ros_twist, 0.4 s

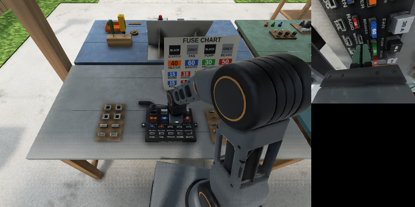R 367 140 84, 1 0 -100, 99 14 1, 4. Base. Head 8 54. Camera 12 177 703, 58 8 -81, 14 -99 0

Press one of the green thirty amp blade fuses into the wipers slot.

twist: {linear: {x: -0.014, y: 0.024, z: -0.024}, angular: {x: 0.00, y: 0.00, z: 0.00}}
gripper: {position: 0.000}
cmd_vel: {linear: {x: 0.000, y: 0.000}, angular: {z: 0.000}}
head: {pan: 0.00, tilt: 0.00}
